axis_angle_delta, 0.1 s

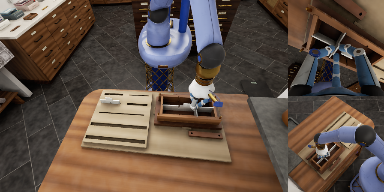R 502 196 92, -3 4 -100, -3 -100 -4, 15, tips 0 -12 147, 15 9 147, -14 9 147. Base. Camera 884 56 610, -62 -14 -77, -13 99 -8

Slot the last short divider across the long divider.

position: 0.0 0.0 1.5; gripper: 4.0; thumb: 0.0 -1.5 0.0; index: 1.2 0.6 0.0; middle: -1.1 0.6 0.0
base: 0.0 0.0 0.0
